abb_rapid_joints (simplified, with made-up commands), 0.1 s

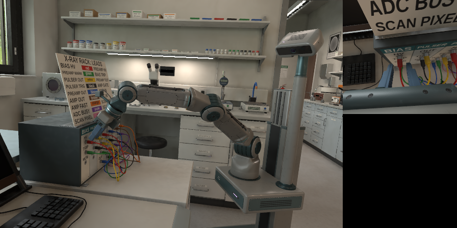R joints -34 53 -50 45 23 61 27, 806 138 199, 54 -22 -81, -38 -93 0, 28. Torso joints 301. Base. Camera 709 1080 439, -21 -97 -15, -98 20 6
MoveAbsJ [-34.2,53.2,-50.4,44.7,23.0,61.5,26.8], v10, fine, tool0;
g_MoveTo 27.6;
Set_torso [301.3];
Set_base [0.0,0.0,0.0];

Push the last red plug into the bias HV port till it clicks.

MoveAbsJ [-41.5,46.9,-52.8,54.6,20.8,59.9,26.9], v400, fine, tool0;
g_MoveTo 49.6;
Set_base [-0.1,0.0,0.1];
